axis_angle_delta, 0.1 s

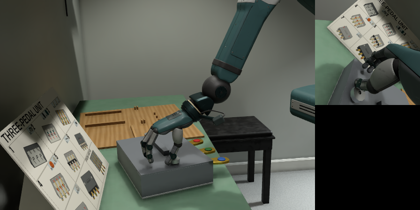R 115 609 875, 3 25 -97, 12 96 26, 30, tips 21 27 124, 24 72 125, 6 72 125. Base. Camera -713 863 1261, 92 -28 -27, -30 -95 -4

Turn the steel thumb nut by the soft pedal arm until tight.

position: 1.3 -1.1 -0.1; rotation: -0.04 -0.05 -1.00 1.1; gripper: 3.1; thumb: -0.9 -0.2 0.0
base: 0.0 0.0 0.0
